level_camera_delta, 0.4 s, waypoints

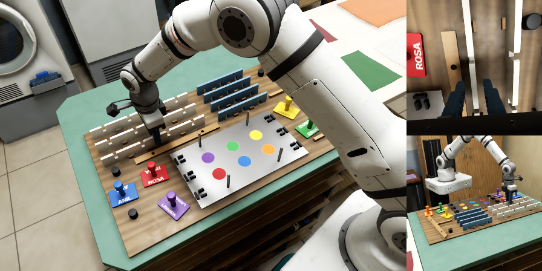R -175 667 563, -1 100 1, -47 -1 88, 28. Base. Camera 719, -4 77 64, 100 5 0

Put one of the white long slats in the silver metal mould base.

R500514501500500500500 B500500500
